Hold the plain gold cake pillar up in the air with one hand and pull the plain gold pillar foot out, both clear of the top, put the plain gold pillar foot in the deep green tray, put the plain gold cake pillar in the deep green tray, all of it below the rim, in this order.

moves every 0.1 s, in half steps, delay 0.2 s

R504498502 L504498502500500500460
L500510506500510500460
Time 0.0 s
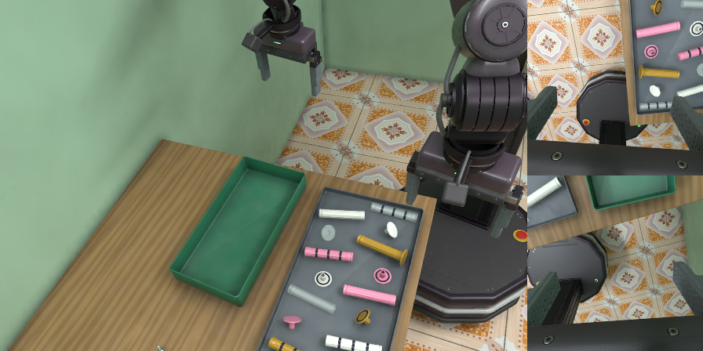C549 R492648435500600500416500555110e499556507 L548643345500600500417500555110e621557363

L497528514500528500460
L494544525500542498500
L490552529500550496500
L488556531500554498460
R502498502 L488558531500558498460e467518514
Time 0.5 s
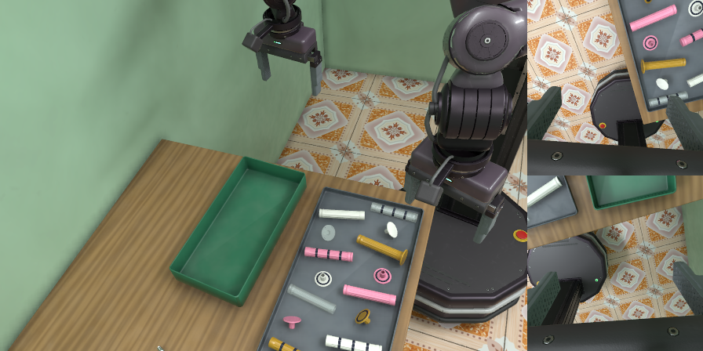C549 R492648436500600500416500555110e499556507 L547650349502600500432501574095e618559364

L488560533502558498467e463518519
L488558533502558498500
L490558531500558498500
L490560531500558498500e465540511
L488560531500558498500e466556504
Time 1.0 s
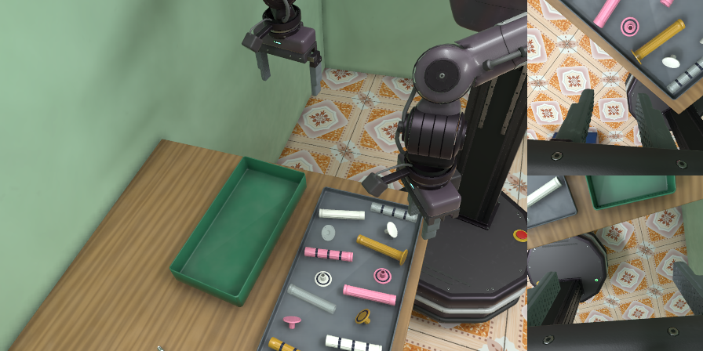C549 R492648436500600500416500555110e499556507 L542667358504600499482501598040e610564367

L486560531500558498500e468564504
L488556529500556498500e471562508
L490550529500552498500e473556512
L494544525500544498500e479546512
L493536521500536498500e481538513
